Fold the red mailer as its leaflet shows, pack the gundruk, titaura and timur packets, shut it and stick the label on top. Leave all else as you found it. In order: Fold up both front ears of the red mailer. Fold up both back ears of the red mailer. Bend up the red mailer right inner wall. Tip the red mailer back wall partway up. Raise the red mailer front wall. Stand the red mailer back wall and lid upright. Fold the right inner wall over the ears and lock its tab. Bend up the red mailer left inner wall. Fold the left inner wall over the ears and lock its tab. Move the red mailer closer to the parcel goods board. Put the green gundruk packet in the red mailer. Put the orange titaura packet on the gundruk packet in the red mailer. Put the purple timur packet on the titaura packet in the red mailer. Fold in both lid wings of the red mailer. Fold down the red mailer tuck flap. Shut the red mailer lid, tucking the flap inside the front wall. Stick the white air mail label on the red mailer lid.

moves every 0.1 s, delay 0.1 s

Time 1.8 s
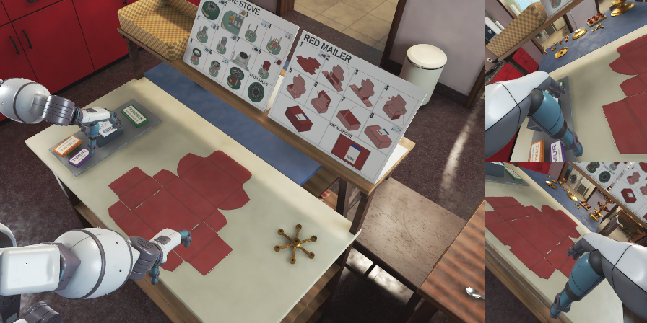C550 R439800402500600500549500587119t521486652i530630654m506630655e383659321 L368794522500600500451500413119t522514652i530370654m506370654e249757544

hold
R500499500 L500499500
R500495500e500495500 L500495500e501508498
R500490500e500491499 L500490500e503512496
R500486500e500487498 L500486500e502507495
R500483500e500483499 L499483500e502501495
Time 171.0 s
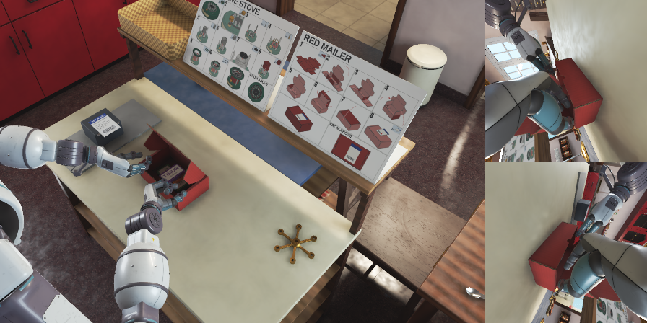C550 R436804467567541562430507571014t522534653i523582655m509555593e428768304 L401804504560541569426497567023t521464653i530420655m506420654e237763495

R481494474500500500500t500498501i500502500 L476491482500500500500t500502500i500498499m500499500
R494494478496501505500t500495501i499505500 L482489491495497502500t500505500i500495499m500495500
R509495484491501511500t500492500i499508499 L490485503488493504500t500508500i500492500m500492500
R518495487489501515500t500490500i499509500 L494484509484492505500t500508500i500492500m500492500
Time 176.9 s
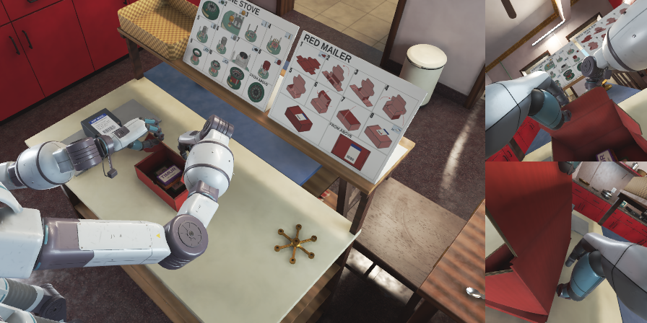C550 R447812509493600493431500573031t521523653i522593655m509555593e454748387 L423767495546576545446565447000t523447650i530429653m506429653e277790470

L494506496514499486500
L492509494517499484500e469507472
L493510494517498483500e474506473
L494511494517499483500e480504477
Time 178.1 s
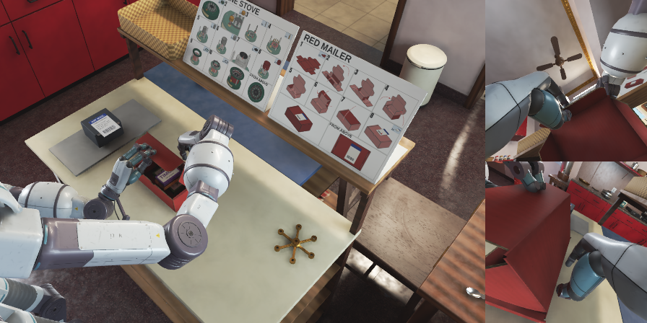C550 R447812509493599493431500573031t521523653i522593655m509555593e454748387 L417783490569503572498600498000t522448651i530429654m506428653e265792462

L498510492498500502500t500498499i500499500m500499500
L497507492498500503500t500498499
L499507497498500503500t500499499i500501499m500500499
L500509499497500503500t500500499i500502499
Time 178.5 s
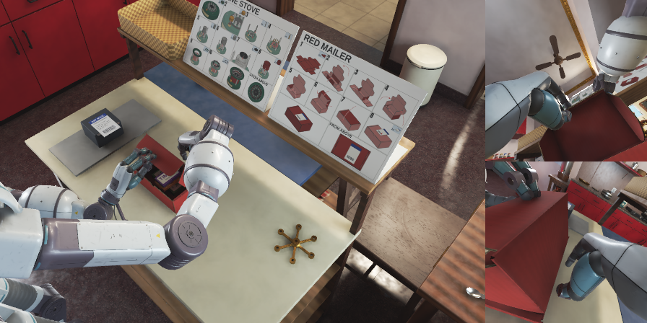C550 R447812509493600493431500573031t521523653i522593655m509555593e454748387 L417786488569506572496600496005t522449651i530424655m506423655e264792460

L500510499496500503500t500502500i500501499m500501499
L500510500494500505500t500509501i500497499m501498499
L501509501492500508500t500517501i500493499m501495498
L502507502490500510500t499520501i499490499m500494497
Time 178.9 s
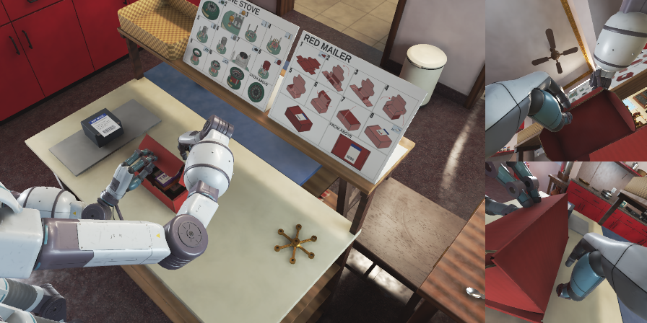C550 R447812509493599493431500573031t521523653i522593655m509555593e454748387 L417790488568519571487598486025t522461652i530418654m506414655e262792457

L502507502489500511500t499512501i499491499
L501506502488500512500i499493500
L501505502488500512500t500500501i500498500
L502504502488500512500i500503501m500505500
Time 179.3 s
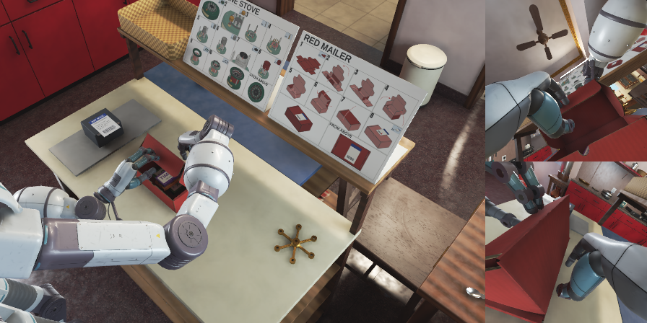C550 R447812509493600493431500573031t521523653i522593655m509555593e454748387 L417792488564539566472592472040t521470653i529409654m506410653e259794451

L501501502488499512500i501505501
L496486497486499512500i501506501m500503501e501503487
L491471491485500514500i500506500e503501497
Rt501500500 L491465491484500516500i500504500e513501508
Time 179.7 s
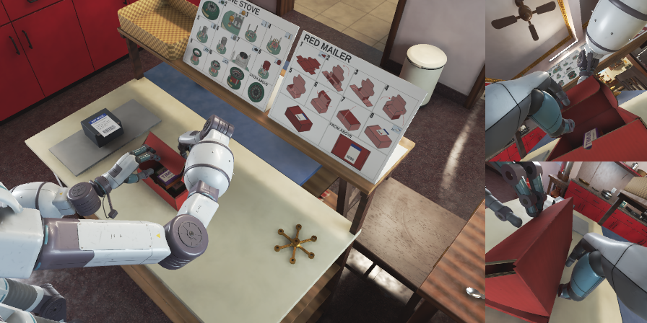C550 R447812509493599493431500573031t521523653i522593655m509555593e454748387 L415788487554563556457578454035t521469653i530415655m506415654e260795446

R500500500 L495466495482500517500i500503500e528502517
L499469497481500519500i500500499e544502520
L501471498479500521500i500499500e560501520
L504474502477500522500i500498500e574498519
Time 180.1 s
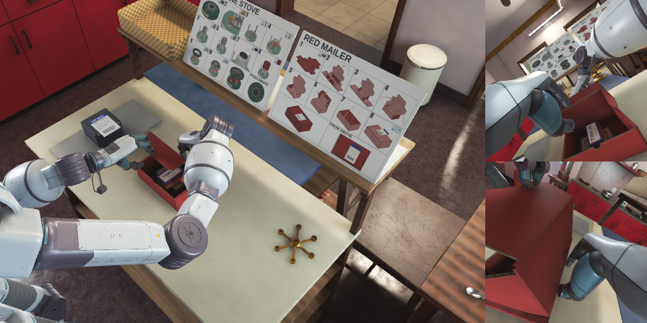C550 R447812509493600493431500573031t521523653i522593655m509555593e454747387 L413773484530590531438543435034t521469653i530416654m506415654e277795454

L516483514479500521500
L529491527481500519500
L536496535483499517500
L534497533486500514500e560475531
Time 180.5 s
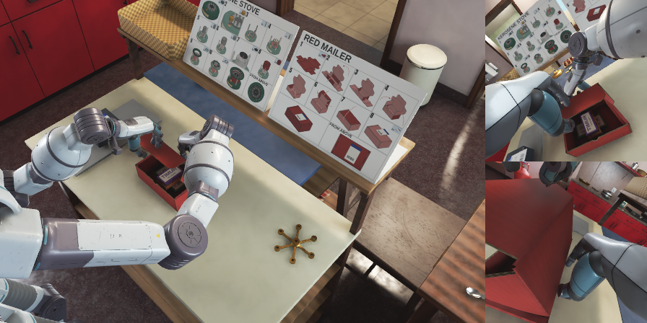C550 R447812509493600493431500573031t521523653i522593655m509555593e454748387 L422770493506600507431509428034t521469653i530415655m506415654e310790463

L520498519492500507500e530482525
L506498507
hold
L498499499
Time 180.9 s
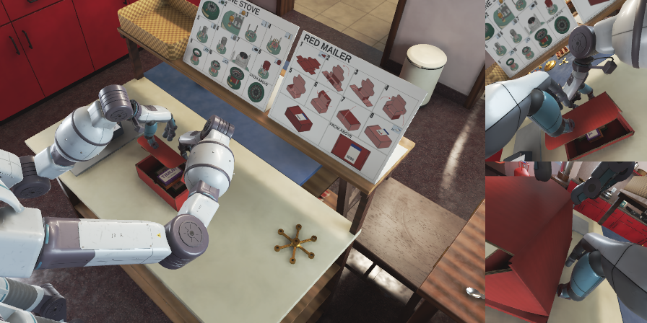C550 R447812509493599493431500573031t521523653i522593655m509555593e454748387 L427770498500600499431499428034t521469653i530415655m506415654e318785470

hold
hold
L501502501
hold
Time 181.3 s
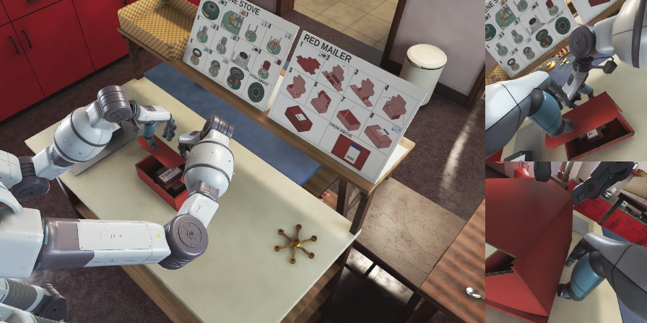C550 R447812509493599493431500573031t521523653i522593655m509555593e454748387 L427770498500600500431500428034t521469653i530415655m506415654e318786470

hold
hold
L500501500
hold
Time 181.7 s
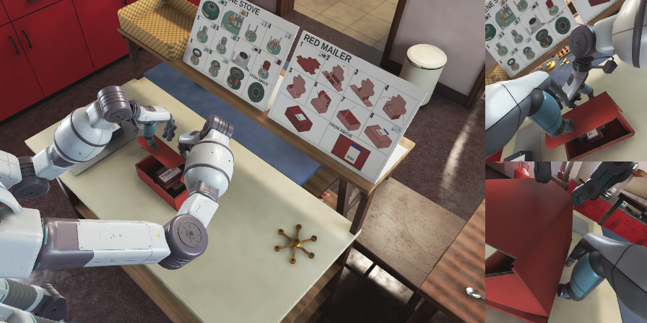C550 R447812509493600493431500573031t521523653i522593655m509555593e454748387 L427770498500600500431500428034t521469653i530415655m506415654e317786470

L502505502e497498507
L505512505500501500500e491495518
L503519504e484495521
L496522498500501500500e477497518
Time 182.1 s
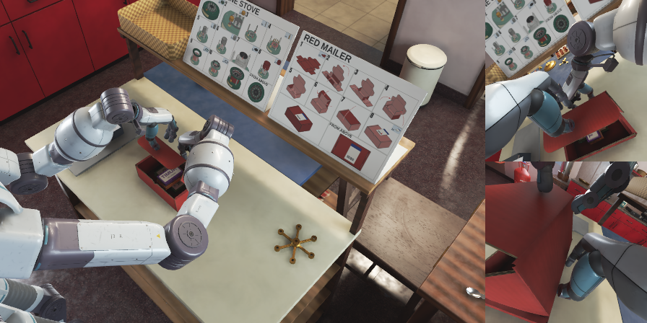C550 R447812509493600493431500573031t521523653i522593655m509555593e454748387 L428775499500600500430500428034t521469653i530415655m506415654e314784476

L491524493501501499500e474502509
L490524490502500498500e473508497
L489527489505500494500e468516480
L490528490510500490500e459519474
